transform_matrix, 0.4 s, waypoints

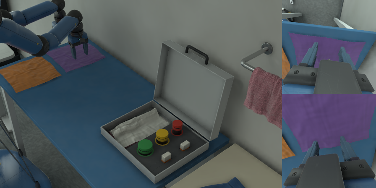R 630 -23 53, 4 0 -100, 98 -20 4, 60. L 669 164 53, 4 -1 -100, 98 -20 4, 60. Base. Camera -495 -1508 1198, 58 54 -61, 68 -73 0
right matrix: 0.199 0.979 0.041 0.630 0.980 -0.199 -0.004 -0.023 0.004 0.041 -0.999 0.053; gripper: 0.060
left matrix: 0.205 0.978 0.038 0.669 0.979 -0.205 -0.009 0.164 -0.001 0.039 -0.999 0.053; gripper: 0.060
base: 0.000 0.000 0.000

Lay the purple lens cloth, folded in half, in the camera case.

right matrix: 0.156 0.988 0.003 0.642 0.988 -0.156 0.000 -0.037 0.000 0.003 -1.000 0.018
left matrix: 0.162 0.987 0.000 0.673 0.987 -0.162 -0.005 0.151 -0.005 0.000 -1.000 0.018
base: 0.000 0.000 0.001
